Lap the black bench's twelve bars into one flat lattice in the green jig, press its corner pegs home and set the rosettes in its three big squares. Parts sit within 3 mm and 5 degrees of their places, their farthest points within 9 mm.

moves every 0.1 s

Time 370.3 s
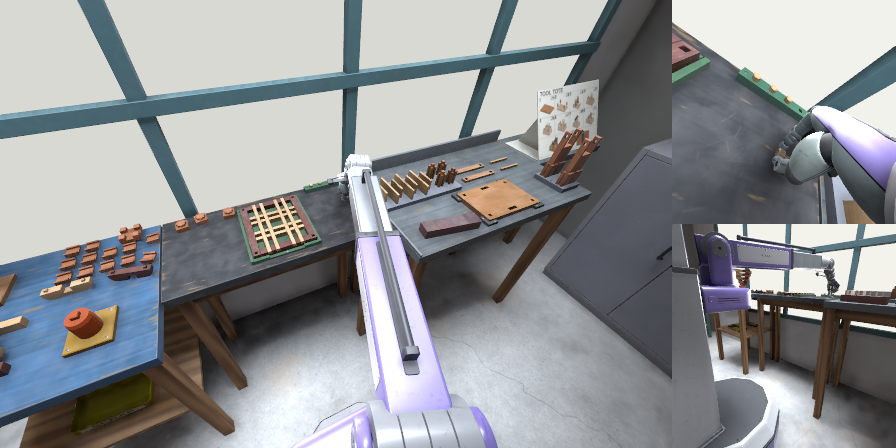C543 R507662464500600500476500597000t515538622i516565623m507532570r492529564l483531556e519613413

Rt500499500i500501500r500500499
Rt500498500r500500499
Rt500496500i500503500
Rt500489500i499506500m500501503r500500503l500500503
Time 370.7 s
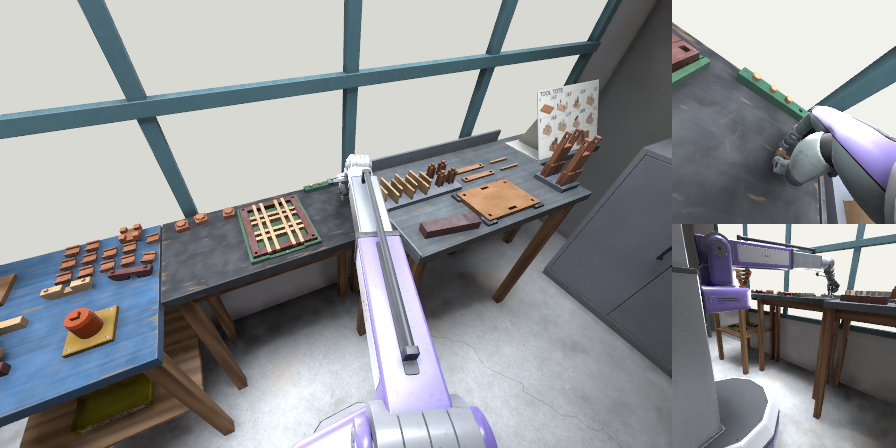C543 R507662464500600500476500597000t515538622i516566623m507532571r492529564l483531556e519613413

Rt500485500i499508500m500502506r499501506l500500505
Rt500484500i499504500m499502507l500501510
Rt500487500i500501500m499502510l500500506
Ri500497500m499502508r500500506
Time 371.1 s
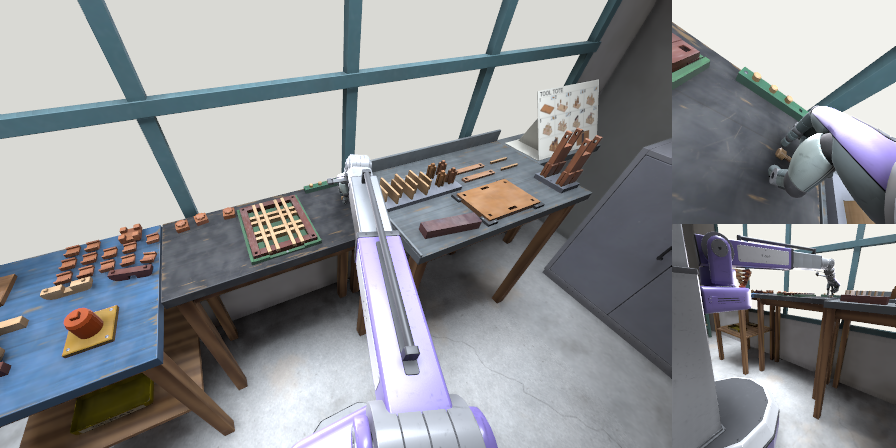C543 R507662464500600500476500597014t515524621i515573623m507534578r492530571l483531563e519613413

Rm500501506r500500505l500500505
Rt500499501i500497500m500501504
Rt500501501r500501503l500502505
Rt500503501
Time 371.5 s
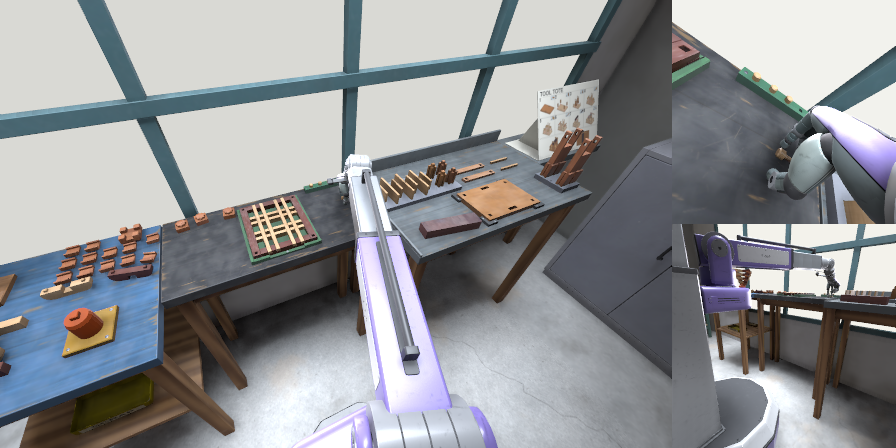C543 R507662464500600500476500597018t515519622i515569623m506536586r492530577l482531568e519613413

Rt500504501l500501502
Rt500505500
Rt500506500
Rt500506499
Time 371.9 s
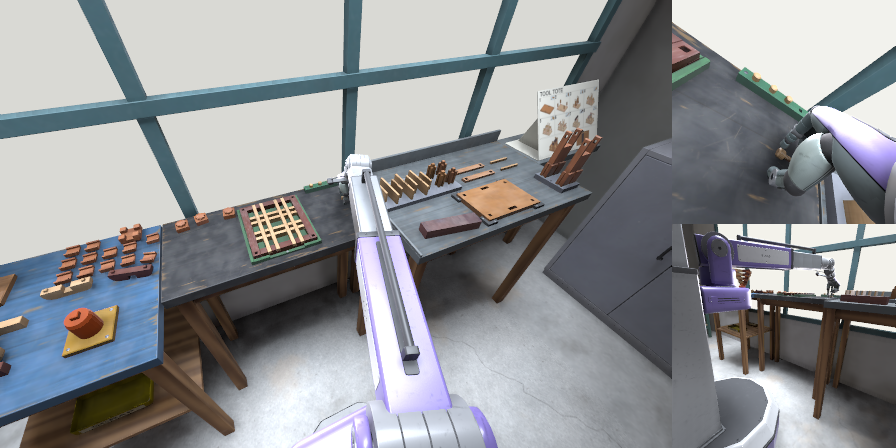C543 R507662464500600500476500597014t515523622i515569623m506536586r492531578l482532570e519613413

hold
Rt500504499
Rt500503500
hold
R500495499
R500488500
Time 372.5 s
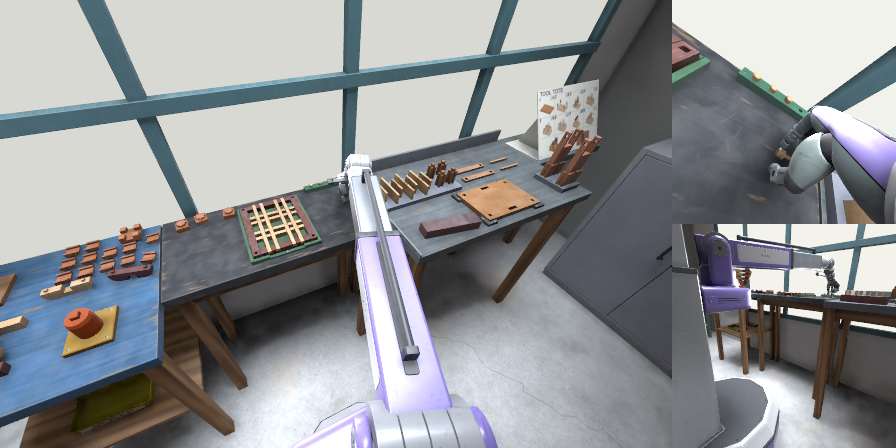C543 R507662464500600500476500597010t515527622i515569623m506536586r492531578l482532570e519613413

R505481501t500499500
R512477503
R518478505t500498500
R518484506
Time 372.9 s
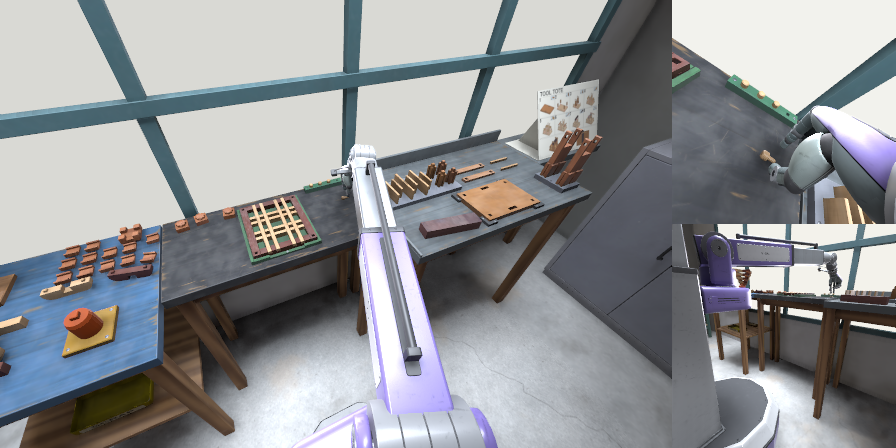C543 R511654466500600500476500597011t515527622i515569623m506536586r492531578l482532570e523606414

R514492504
R507496502
hold
hold
hold
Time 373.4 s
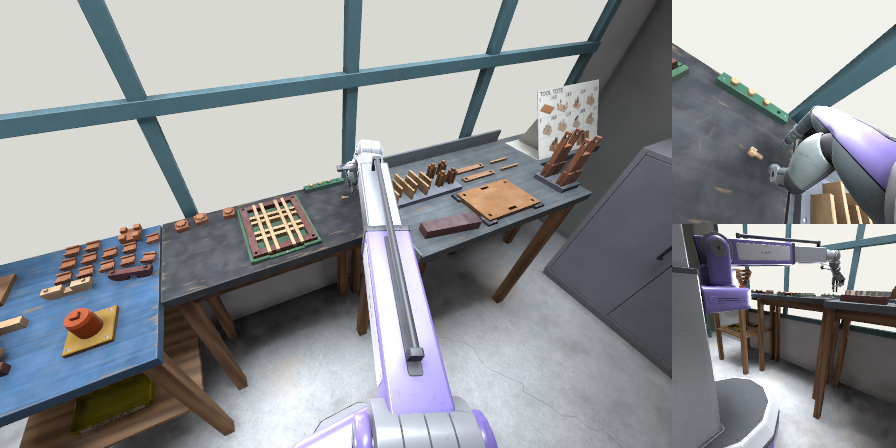C543 R515652467500600500476500597011t515526622i515569623m506536586r492531578l482532570e526604416

R501493499
R500487499501500499500t500502500i500497500
R494488497503499492500t500504499i500496499
R488494495505498484500t501511497i502489498m500499498r500500497l501500499
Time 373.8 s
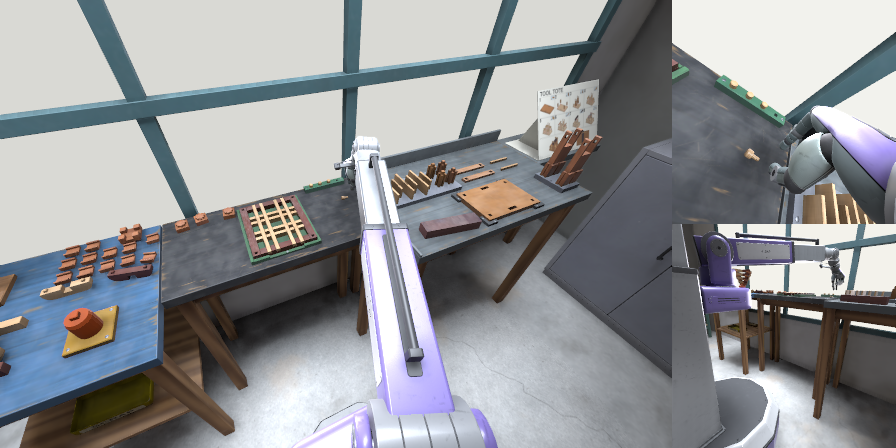C543 R513648467508600503475499597007t515528622i515566622m506536586r492531578l482532570e523601415

R482499493507498477500t500501500i500501500m500500501r499500500l500501501
R481500492508498473500t501506498i501494499m500500499r500500499l501500500
R479501492508498471500t501513495i502487496m500499496r500499496l501500497
R480503492508498472500t503521491i504477493m500498496
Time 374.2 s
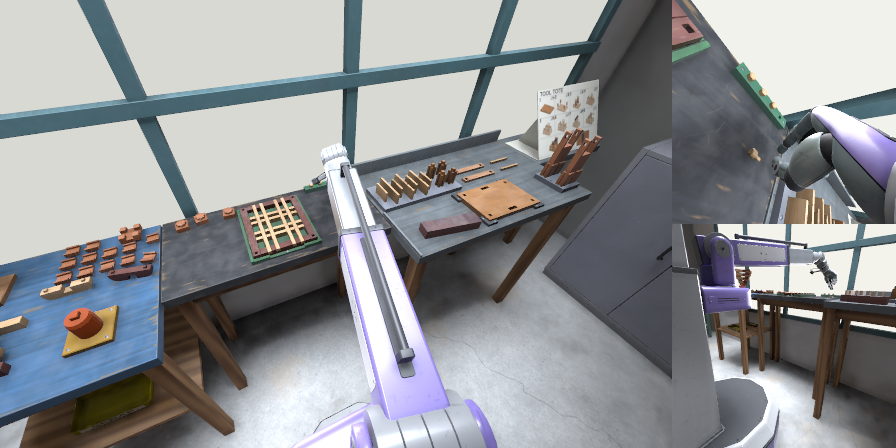C543 R507648464543589514472499596000t516540618i517554620m506535584r492531576l482532568e504604408

R482510493507498474500t502515494i503484495m500498496r500499496l502499496
R484516493506498476500t499487505i497516504m500502504r500501503l500501504
R489522495504498483500t498487505i496514503
R494522497503499491500t499491504i498510502l499501504
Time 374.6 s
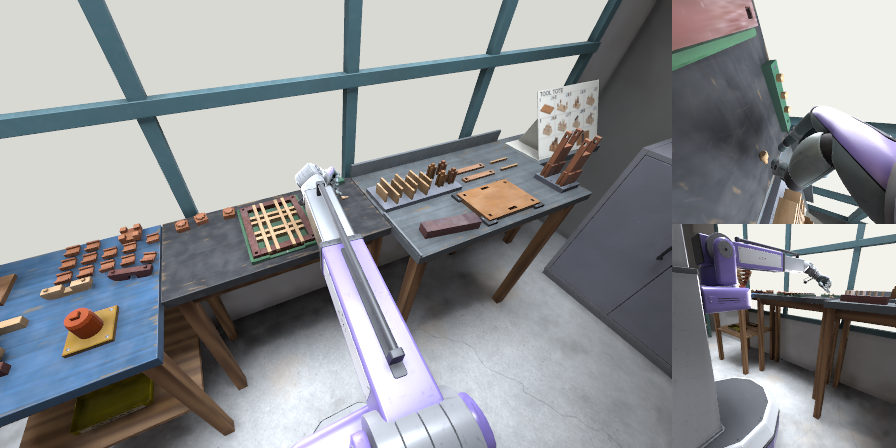C543 R502655462566572521469500595003t515532621i516564623m506536586r492531578l482532570e489615402

R499514499t499495501i498504500
R500505499500500499500i499502500l500500501
Rt500498500
hold
hold
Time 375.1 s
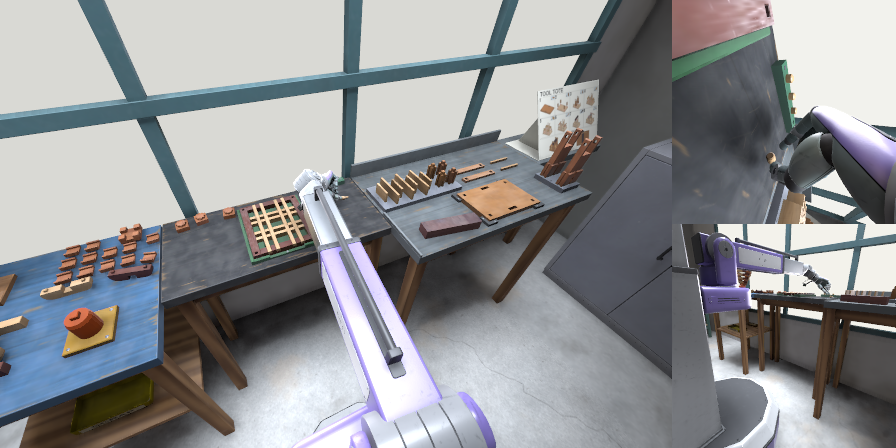C543 R502658462567571522469500595007t515529622i515566623m506537587r492531578l482532570e487619402

R503502502
R506505504
R509508505
R511509504
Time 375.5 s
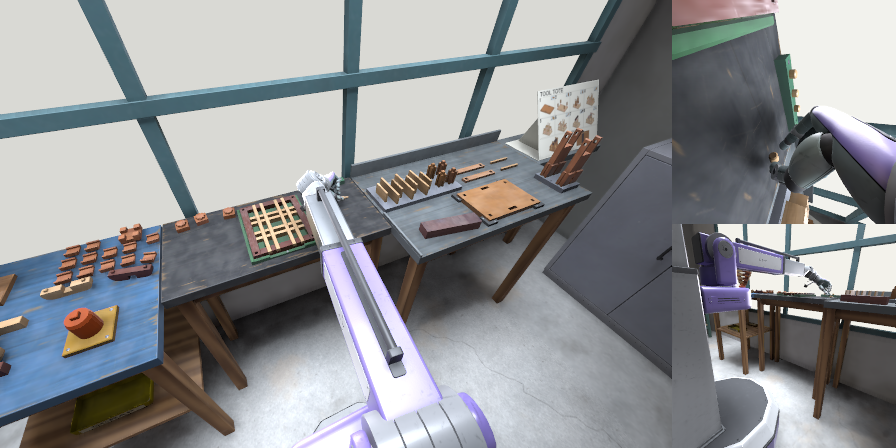C543 R504660464567571522469500595007t515529622i515566623m506537587r492531578l482532570e489621403

R510509503
R508507502
R504503501
hold
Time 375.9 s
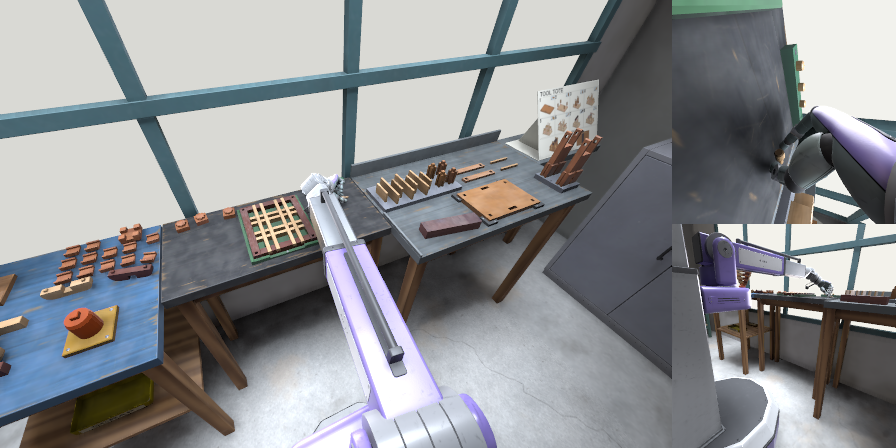C543 R506663465567571522469500595007t515529622i515566623m506537587r492531578l482532570e491624404

Rt501502500i500501500
Rt500505500i500498500
hold
Rt500505500
Rt501504500i500497500
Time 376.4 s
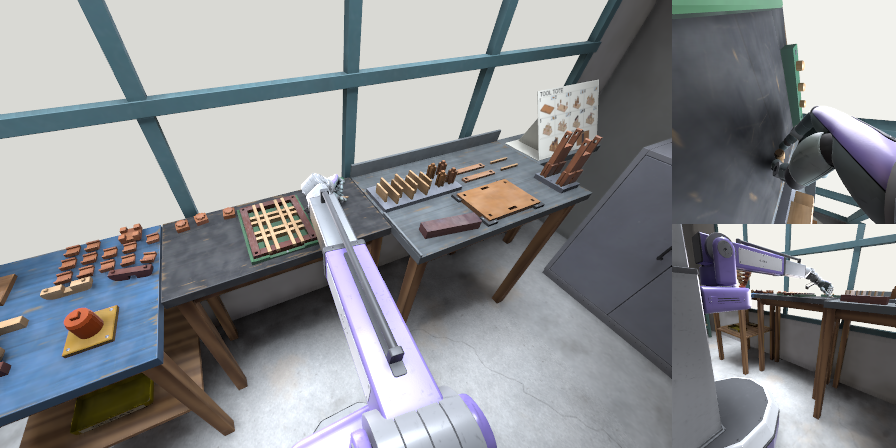C543 R506663465567571522469500595002t514533622i515565623m506537587r492531578l482532570e491624404

Rt501504500i501496499
Rt501504500i501495499
Rt501500500i500501500
Rt501505498i500496500m500499499r500500499l501500499
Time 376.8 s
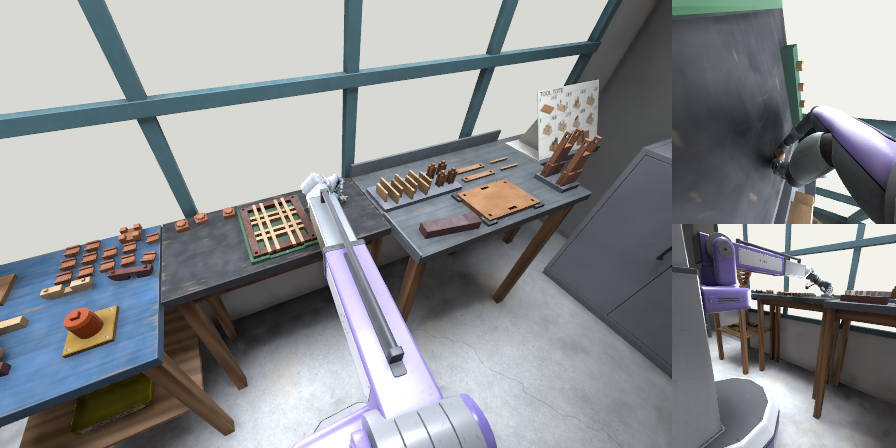C543 R506663465567571522469500595000t514535622i516563622m506537587r492531578l482532570e491624404

Rt502510496i501492498m500498496r500499496l501499497
Rt503512495i502488497l502499496
Rt502509497i501491498m500498496r500499496l502499496
Rt501504498i500495499m500498496r500499496l502499496
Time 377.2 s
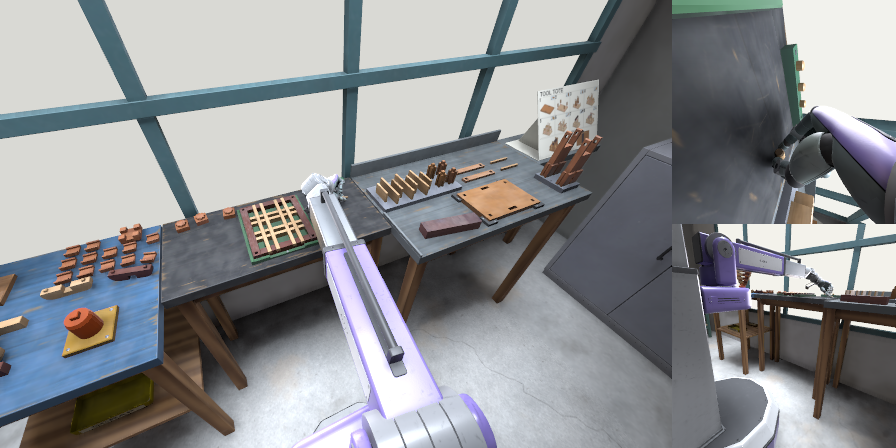C543 R506663465567571522469500595000t514537621i516562622m506535583r492531575l483531566e491624404

Rt501503499i500496499m500498496r500499496l501499496
Rm500499496r500499496
Rm500499497r500499496l500501499
R501496499m500500497
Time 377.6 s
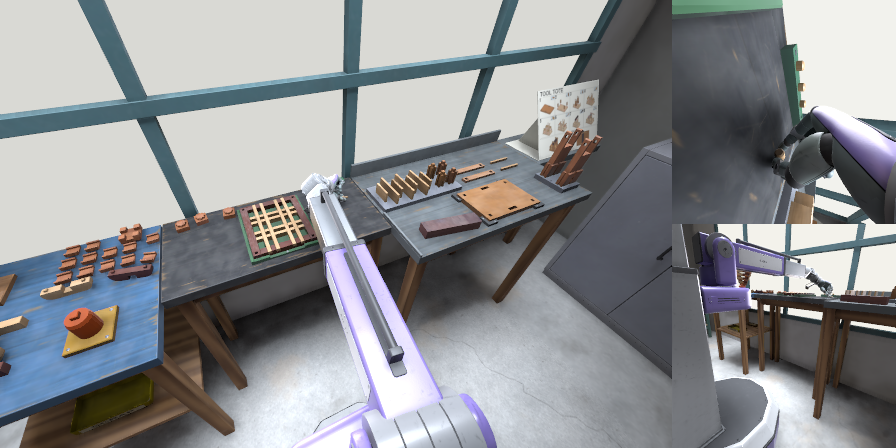C543 R506663465567571522469500595000t514536622i516562622m506533578r492529571l483530562e491624404

R501489500
R501479500
R501470499
R501467500501501502500
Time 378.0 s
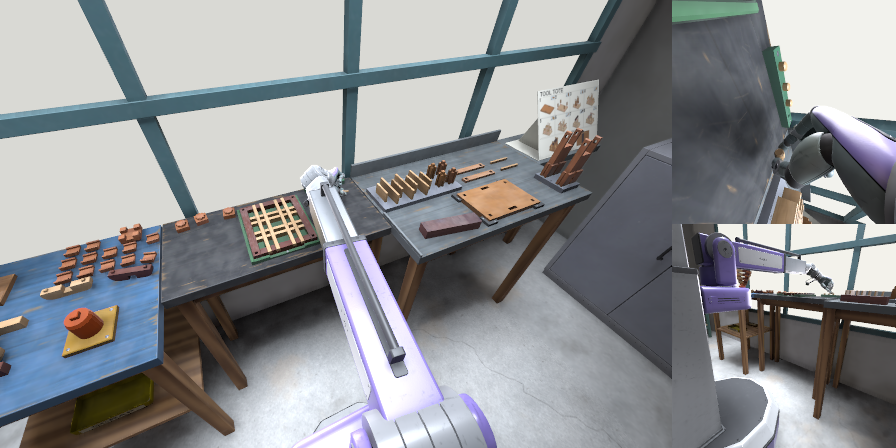C543 R506654465567571522469500595000t515536622i516562622m507533577r492529570l483531562e491618404

R500467503502502507500
R501475506503503512500
R501486508504503515500
R502495509504503516500
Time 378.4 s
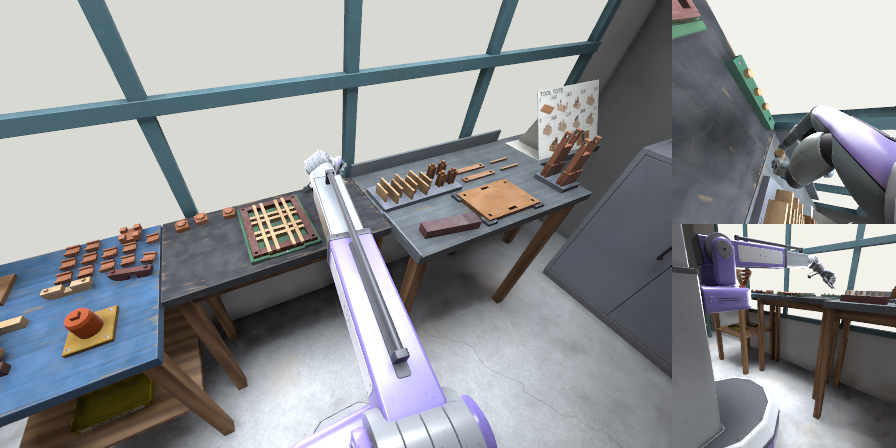C543 R506646468555580523474491596000t515536622i516562622m507533576r492529570l483531562e494608406

R501498509504504517500
R501498508504504517500
R501498508504504517500
R501498508503504517500
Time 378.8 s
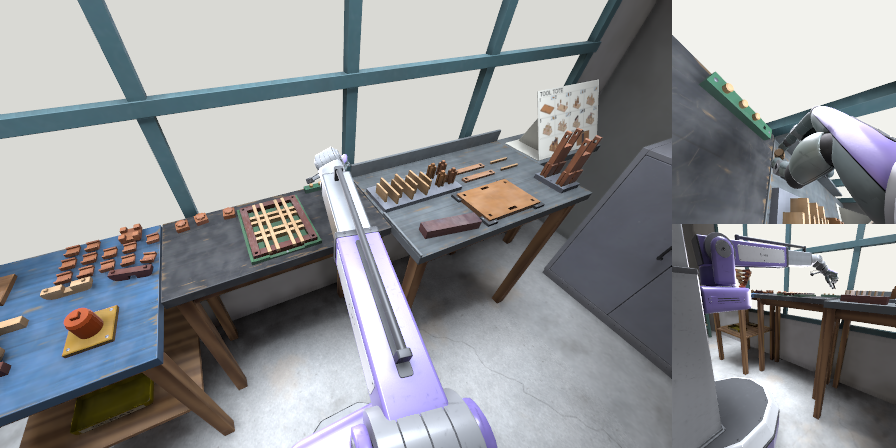C543 R505646471536590524483481597000t515536622i516562622m507533576r492529570l483531562e500607408

R502498509503505517500
R502498509503505517500
R501499509502504517500
R501499508502504517500
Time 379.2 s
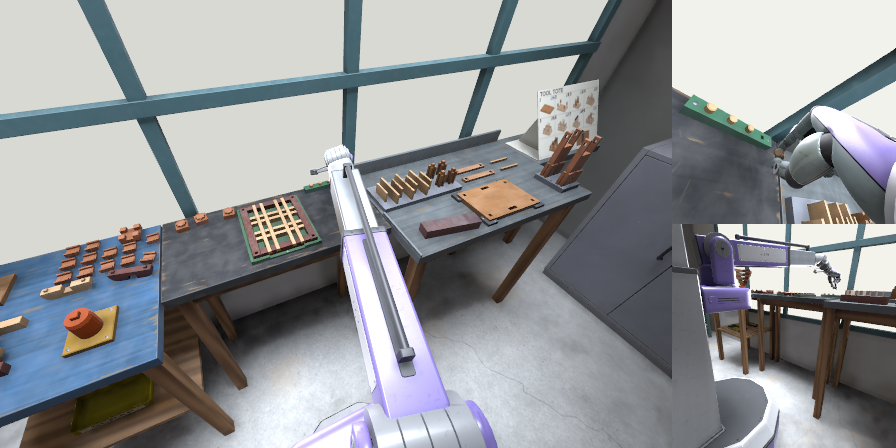C543 R505646476515596525494475597000t515536622i516562622m507533576r492529570l483531562e506607411

R501499508501505517500
R501499508501505517500
R502499509501505517500
R502499509501505517500
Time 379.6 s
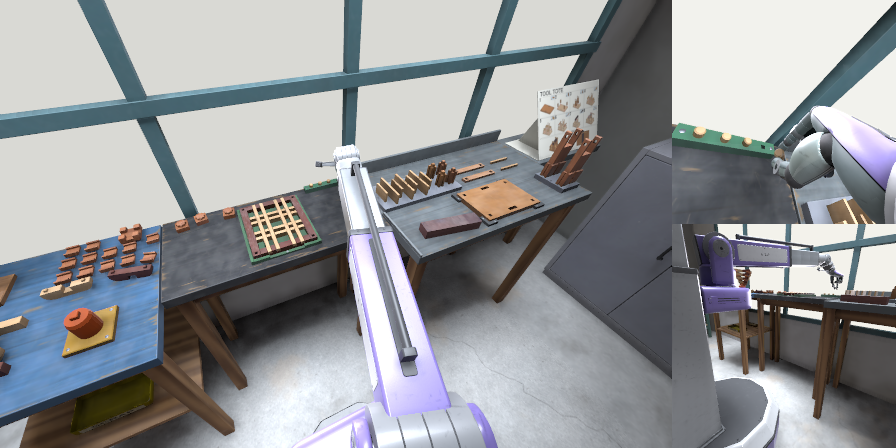C543 R504646479496596526506474596000t515536622i516562622m507533576r492529570l483531562e512607414

R501499509500505518500
R501499508500504517500
R501499508499504517500
R501499508499505517500
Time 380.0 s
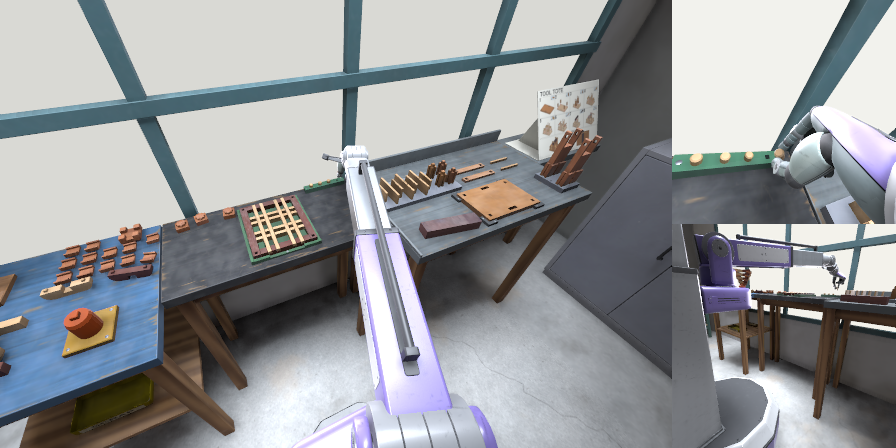C543 R504646483472592526519479596000t515536622i516562622m507533576r492529570l483531562e517608417

R501500509499505517500
R501500509499504517500
R501500509498504517500
R501500508498504517500
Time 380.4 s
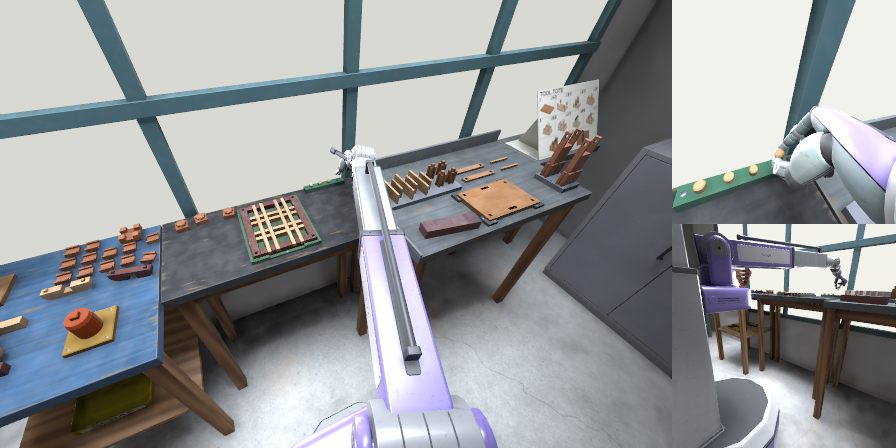C543 R503646487453584527530487595000t515536622i516562622m507533576r492529570l483531562e522611421

R501500508497504517500
R501503508497503516500
R501509507497503515500
R501514505498502512500
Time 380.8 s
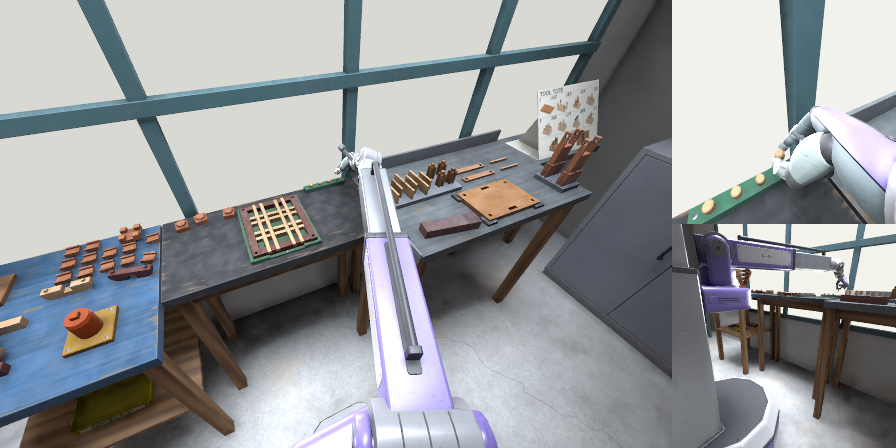C543 R503648490436573526536498593000t515536622i516562622m507533576r492529570l483531562e527615425

R500516502
R500514500t500504499r499500498
hold
hold
